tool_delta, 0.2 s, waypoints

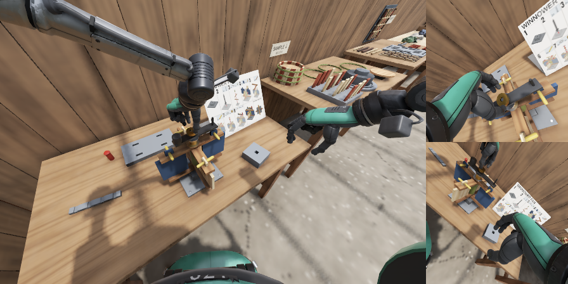R 260 299 274, 0 100 0, -69 0 73, 50, tips 15 14 124, 24 79 125, 6 79 125, -10 40 66, -22 39 59. L -72 305 362, 0 100 1, 61 1 -80, 40, tips 15 -19 124, 24 -75 125, 6 -74 125, -10 -40 66, -21 -39 59. Base. Head -3 41. Camera 590, 0 73 69, 100 -1 0

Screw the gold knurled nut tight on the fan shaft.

R500500500500500500499t500500500i500500500m500500500r500500500l500500500 L499502504500499441500t500500500r500500500l500500500 B500500500
